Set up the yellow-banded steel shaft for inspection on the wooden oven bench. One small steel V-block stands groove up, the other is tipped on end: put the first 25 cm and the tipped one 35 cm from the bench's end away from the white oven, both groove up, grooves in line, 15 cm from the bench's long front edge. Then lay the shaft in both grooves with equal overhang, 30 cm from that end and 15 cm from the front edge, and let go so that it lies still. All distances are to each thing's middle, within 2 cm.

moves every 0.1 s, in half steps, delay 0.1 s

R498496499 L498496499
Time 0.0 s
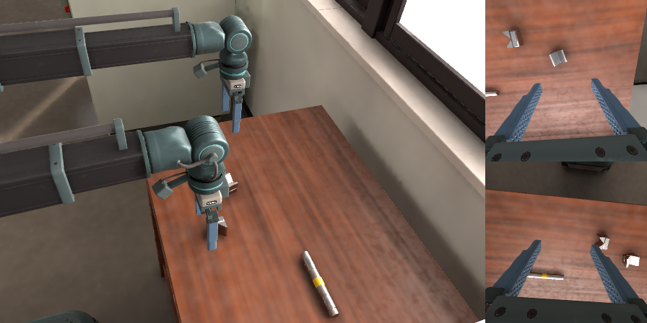C546 R495679372500600500467500595080e471616364 L505679462500600501467499594080e481616453

R499496504503496497500 L499496498498506499500
R501496511508490492500 L499496496497514497500
R503494519516484488500 L497496495495522495500
R506492524519478482500 L498496493495530495500
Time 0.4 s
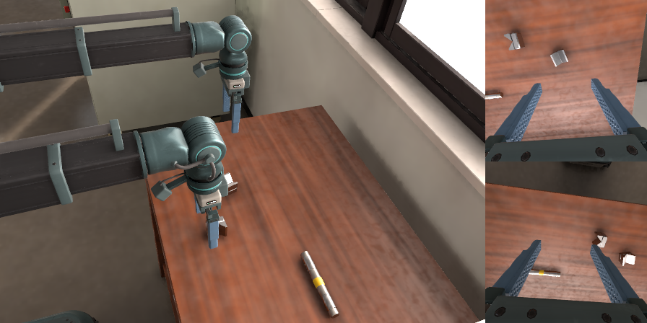C546 R496679374504600504463498593080e470616363 L505679462501600499473501596080e480616453

R505488528520476479500 L498496493493534494500
R505484528520476479500 L500494492494536492500
R505480528521476477500 L498494493494536492500
R507478529519476476500 L498494491494534492500
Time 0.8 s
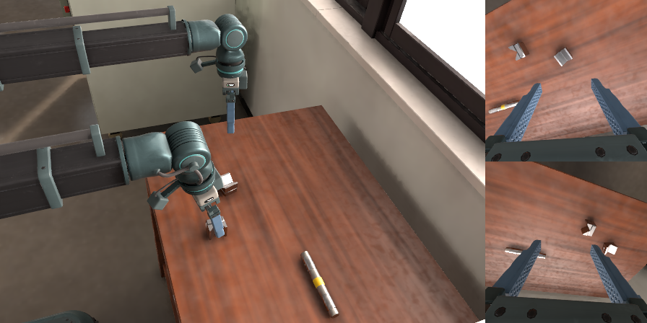C546 R497677380516597520447491584080e464616360 L505679460505600494498506600080e478616455

R507474529517476474500 L498494491494534492500
R507472529517476474500 L498494491494534490500
R505468526517476474500 L500494494494534490500
R505464526516478471500 L498492493495534488500
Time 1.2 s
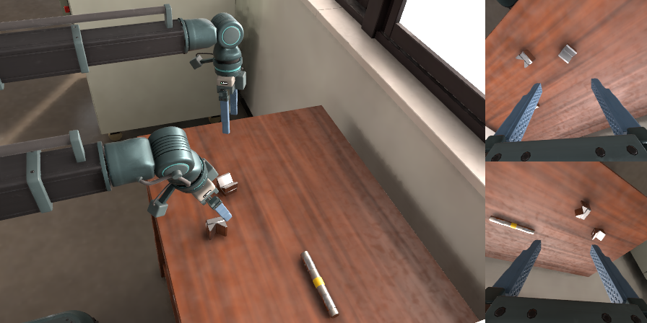C546 R499673386528589535431493572080e458616356 L505679459509599488523510597080e476616456

R504466524514482473500 L498492491497536489500
R503470521512486478500 L498492491497536489500
R501478513507490488500 L500492492497534489500
R501490504503496495500 L500492494497534489500
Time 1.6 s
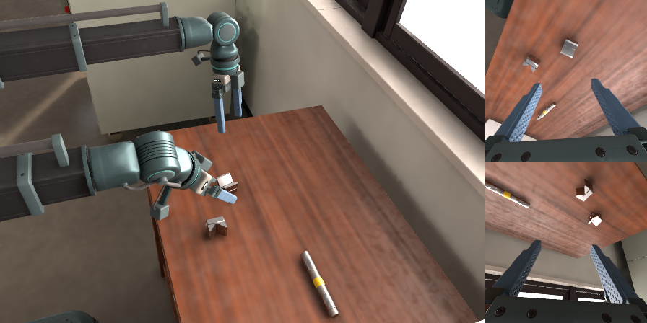C546 R500667391537580547422499563080e453616354 L505678457512598482548510587080e474616458

L498492491497534487500
R498496499 L498490493497534487500
L498490493497532487500
L498490493498532485500
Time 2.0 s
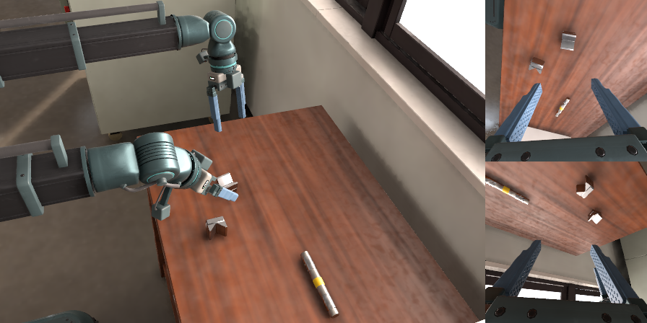C546 R500666391538579548422500562080e453616353 L505677456516596477569506572080e472616460

L498490491497530487500
L498492493499524489500
L499494496500514494500
hold
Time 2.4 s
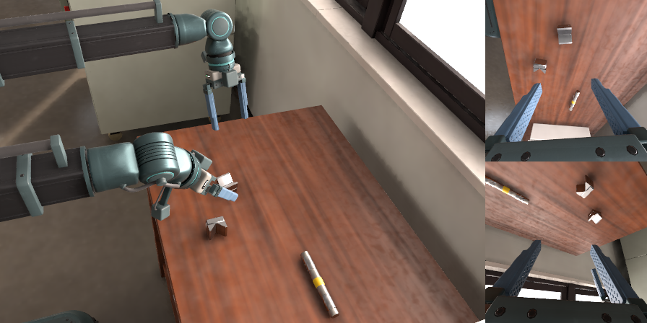C546 R500666391538579548422500562080e452616353 L505676455519594472582500558080e470616461

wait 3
R496496499 L496496499
hold
R496496499
hold
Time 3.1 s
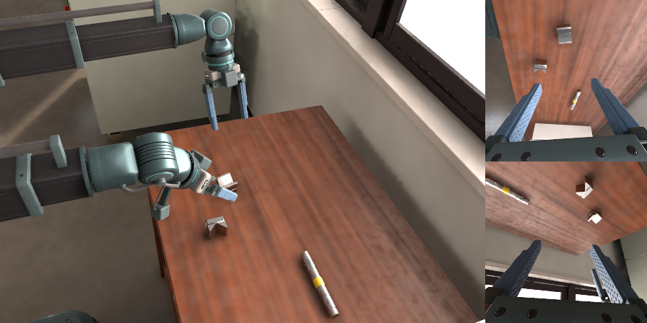C546 R500666391538579548422500562080e452616353 L505676454519594472582500557080e470616461

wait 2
R498502499e500506500 L499502498e500506500
R498514499e500516500 L499512498e500516500
R498526499e500530500 L498526499e499530502
R499536498e500538500 L498536499e499538502
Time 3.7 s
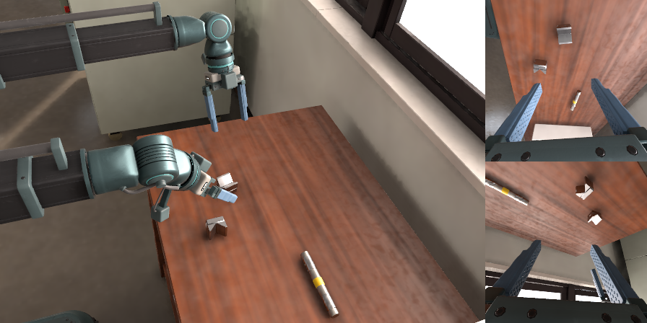C546 R500668391538579548422500562080e452618353 L505678454519594472582500557080e470618461

R499546498e501544502 L498546499e502544499
R498554499e505546505 L498554499e503546495
R498554499e503546505 L498554499e503546497
R498552499e501546502 L498554499e501546498
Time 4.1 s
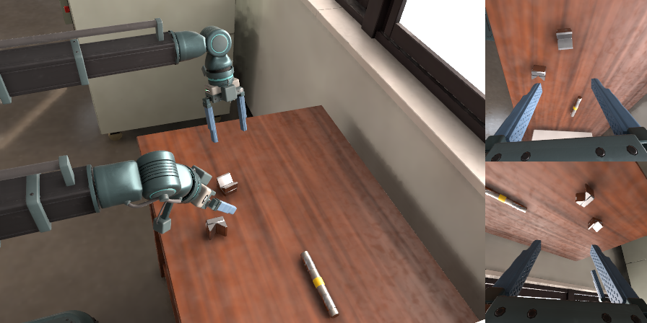C546 R500678391537580547422500562080e453627354 L505687454519595473582500557080e470627461

R496552499503500497500e501546502 L498554499e501546498
R498550499e500546500 L499552498497502497500e501546498
R498548499e500546500 L499552498e500546500
R499548498e502546499 L498552499497500497500e500546500
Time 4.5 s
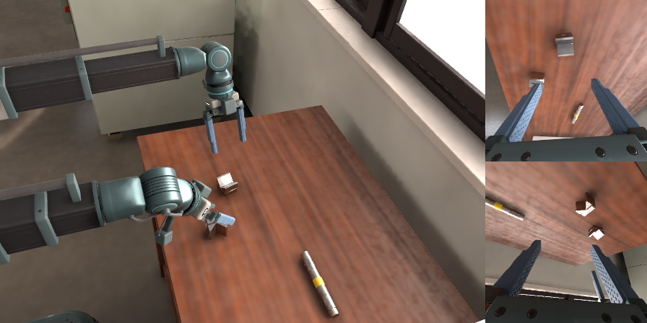C546 R500688391537580547422500562080e453637354 L505697454518595473583500556080e470637461

R498552499e502546501 L498554499e500546500
R498550499e502546501 L498552499e500546500
R498550499e502546501 L498554499e501546498
R499550498e502546501 L498554499e501546498
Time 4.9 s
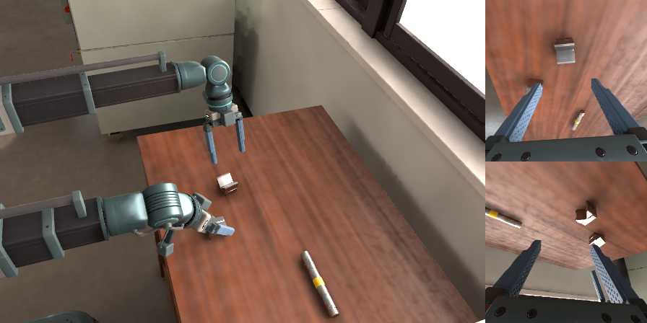C546 R500698391537580547422500562080e453647354 L505707454519594473582500557080e470647461

R498550499e502546501 L498554499e501546498
R498550499e502546501 L498554499e500546500
R498550499e502546501 L498552499e500546500
R498548499e502546501 L498552499e500546500
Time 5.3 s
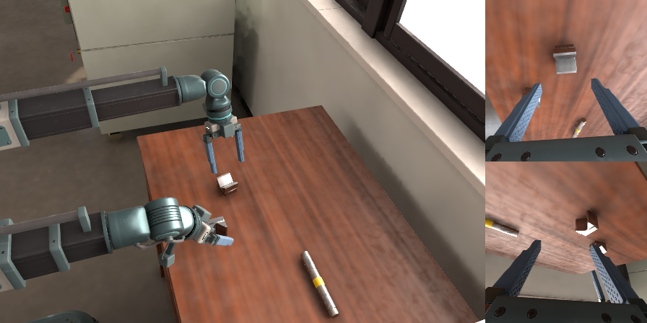C546 R500708391537580547422500562080e453657354 L505717454519595473582500557080e470657461

R498542499e499546498 L498546499e499546502
R498532499e497542495 L498536499e497542505
R499520498e499526496 L498520499e497526503
hold
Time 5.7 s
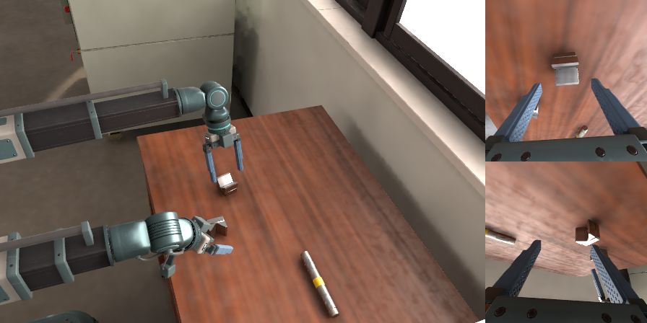C546 R500717391538579548422500562080e452666353 L505726454519594472582500557080e470666461

hold
hold
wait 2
R498502499e500506500 L498502499e500506500
R498516499e500520500 L498516499e500520500
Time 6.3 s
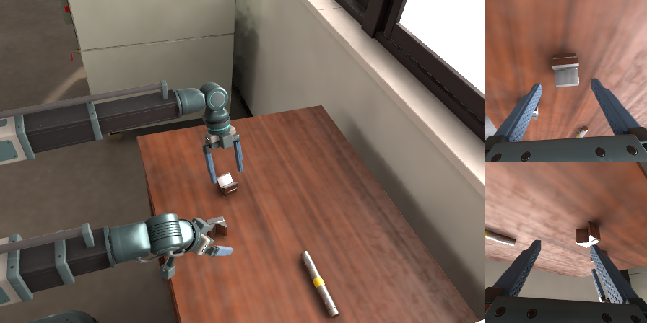C546 R500717391538579548422500562080e452667353 L505727454520594472582500557080e469667461

R498534499e501536502 L498534499e502536499
R498546499e501546502 L498546499e502546499
R498548499e503548503 L498548499e502548499
R498542499e500546500 L498542499e500546500
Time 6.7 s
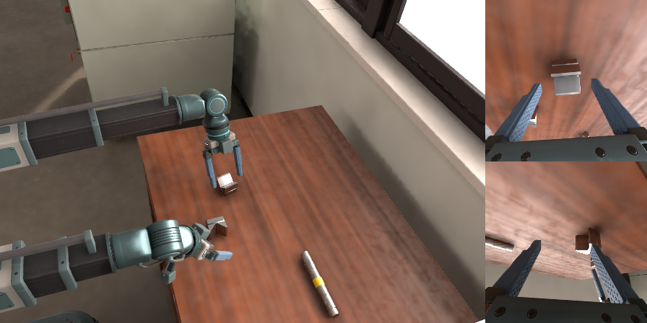C546 R500724391538579548422500562080e452674353 L505733454519594472582500557080e469674461

R498526499e500532500 L499528498e500532500
R498508499
L498496499
hold
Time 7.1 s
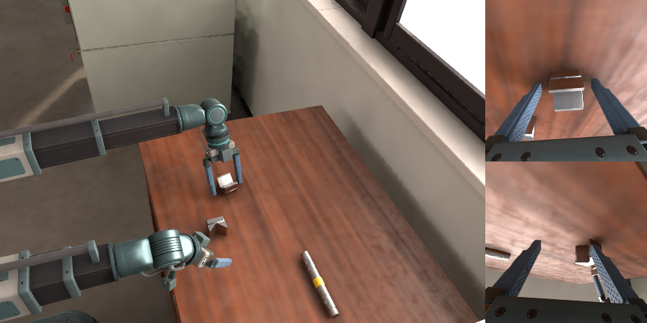C546 R500730391538579548422500562080e452681353 L505740454519594472582500557080e469681461

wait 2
L498496499500500500460
L498496499500500500460
L498496499500500500460
hold
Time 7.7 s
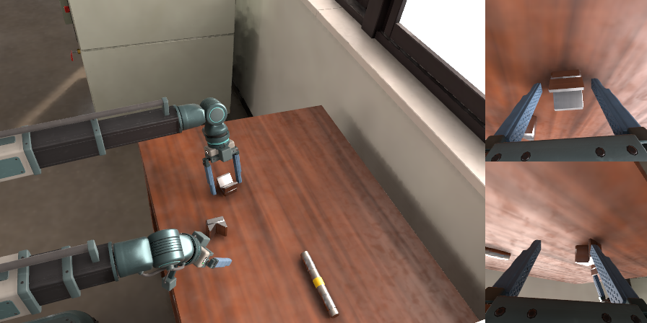C546 R500730391538579548422500562080e452680353 L505739454519594472582500557080e469680462

L501496498500500500460
L501496498500500500460
L499496498500500500460
L498496499500500500490
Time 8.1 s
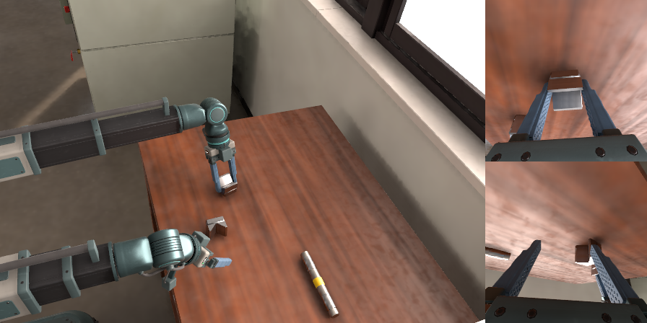C546 R500730391538579548422500562080e452680353 L505739454519594472582500557045e470680462

L499494498497500497490
L501486498489500493490
L501478498485496488500
L496474501481488487500
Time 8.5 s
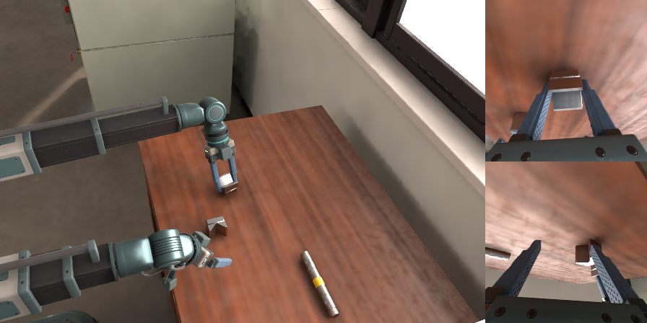C546 R500730391538579548422500562080e452680353 L505738454522592467582500557045e469680463

L487472501483478487500
L482478504490468491500
L478486506495464497500
L478490506496462499500
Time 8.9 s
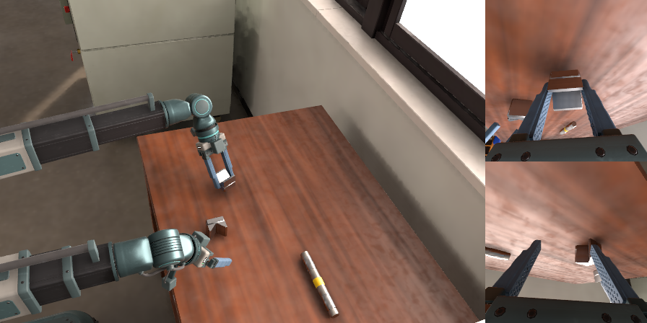C546 R500730391538579548422500562080e452680353 L503735455536586464571500571045e459680466

L477490508496460499500
L477492508498460499500
L477496510500462500500
L477498510502462501500
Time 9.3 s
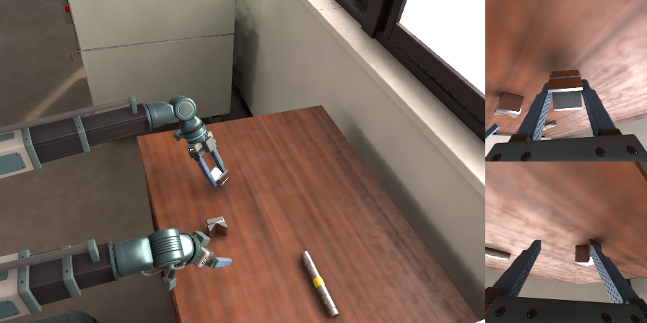C546 R500730391538579548422500562080e452680353 L499734457545585474548501588045e449680462

L477496510504462499500
L475494510504460499500
L475494510502460499500
L475494510500462500500
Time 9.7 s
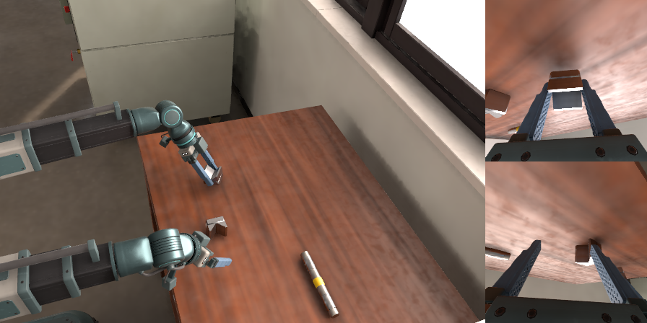C546 R500730391538579548422500562080e452680353 L494734459551585490521499598045e440680455

L475496510499462502500
L473500509499462504500
L473502509498462506500
L471502509498462506500
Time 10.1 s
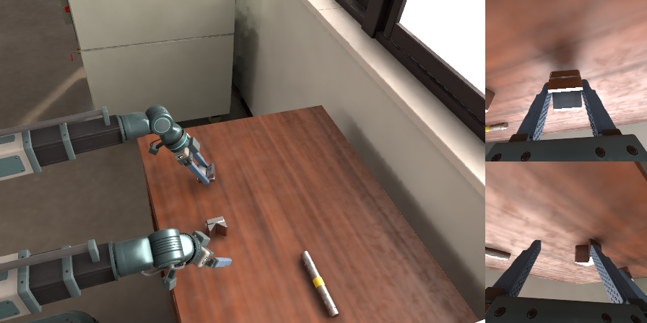C546 R500730391538579548422500562080e452680353 L489735461550586504493499600045e435680449

L473502507498464506500
L478500506498470506500
L484500504499478504500
hold
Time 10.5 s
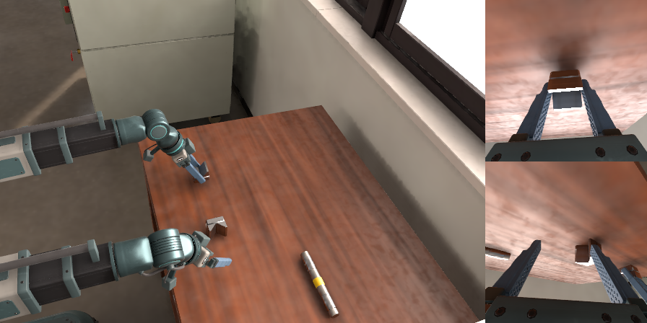C546 R500730391538579548422500562080e452680353 L485736463545588514470500595045e433680444

hold
L496494499
hold
L496498499499500502500
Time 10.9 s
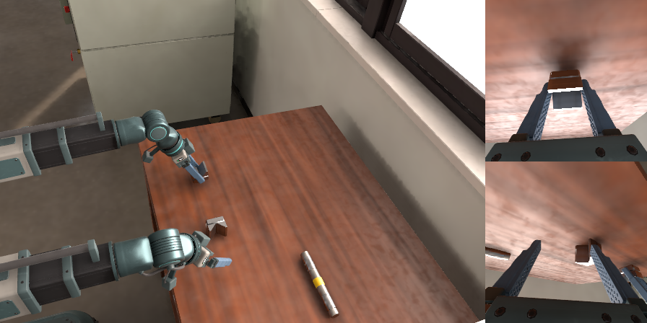C546 R500730391538579548422500562080e452680353 L484736463544588515467500594045e433680443

L497504497495500509500
L495510497494500515500
L493510496494500515500
L493508496496500514500
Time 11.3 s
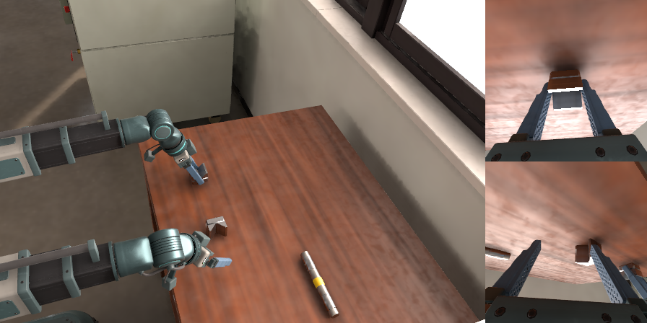C546 R500730391538579548422500562080e452680353 L483738463537592513467500594045e436680445

L494504498497500512500
L496500499498500508500
L496498499
hold
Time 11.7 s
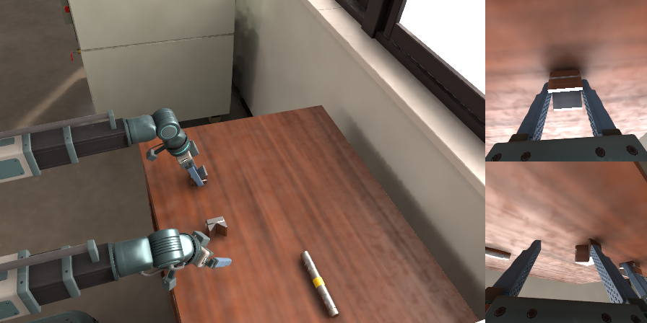C546 R500730391538579548422500562080e452680353 L483739463532594511467500594045e439680446

hold
L498502499497500503527
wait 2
L498500499
L498498499500500500500
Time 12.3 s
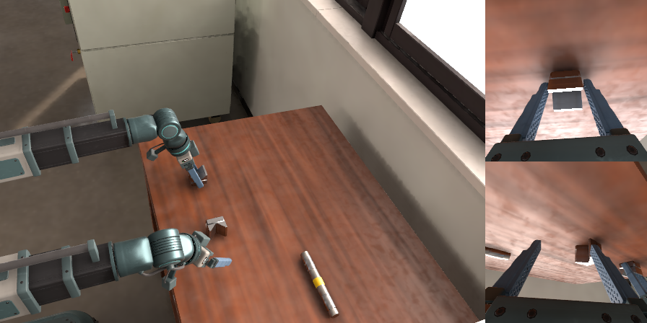C546 R500730391538579548422500562080e452680354 L483740463531595511467500594063e440680446

hold
R498498501500496500500 L488496497501500496500
R498500508499488502500 L466492489503500490500
R498502516498480501500 L439486481506500485500
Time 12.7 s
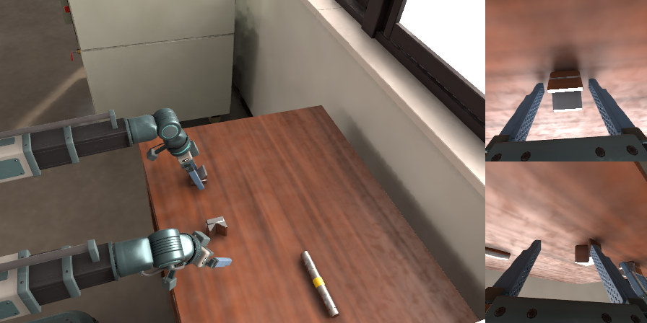C546 R500730391538579548421500562080e452680353 L482740462531594511467500594072e439680446

R498502522497474503500 L415480484507498481500
R497502528497468503500 L401478498507494481500
R497500528499464504500 L400486527503490488500
R497498528499464502500 L403492553501486496500
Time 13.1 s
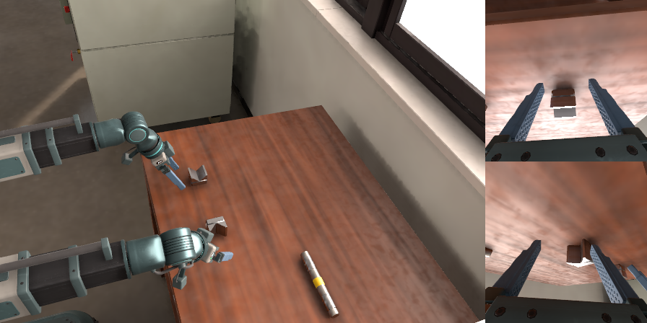C546 R500731396527581553412499547080e459680355 L466737460542589516465500594072e417680440

R497496528501466502500 L407496568500484500500
R497494528503466503500 L405498570502482501500
R497492528506464502500 L405498568502482501500
R497490528506464500500 L405498568500484500500
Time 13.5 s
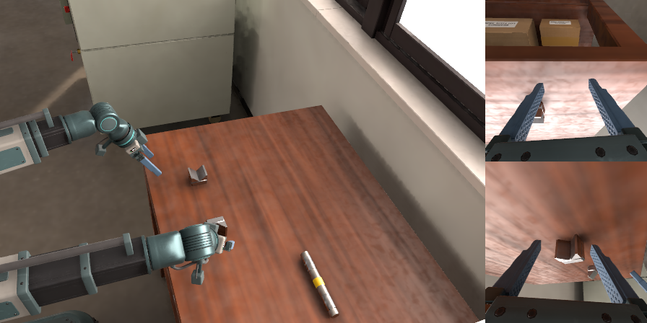C546 R499731402511581558403497523080e468680358 L446736473542589520455500590072e399680446

R497488528506466500500 L407496568500484500500
R497486528508466500500 L409498571501484502500
R497484526510466501500 L409500571499484504500
R497480526512468501500 L405504568496484507500
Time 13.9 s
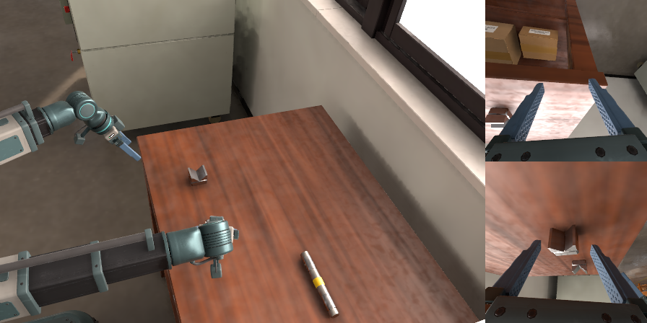C546 R499729408496578563400497497080e478680361 L427736487539588525445500584072e384680454

R497478526513468499500 L399510554493484511500
R497480526513470497500 L400512540490486514500
R497482520511476499500 L416510527491490512500
R496484514508484500500 L440506517493492511500
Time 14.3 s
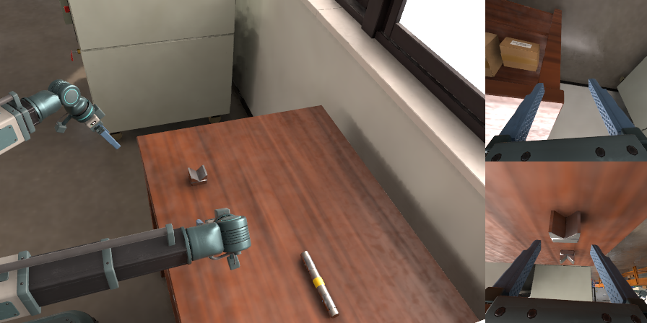C546 R499726413481572567403499474080e486680365 L407738499531592524437501577072e373680463

R498490506504492499500 L469502506
hold
L498498499
hold
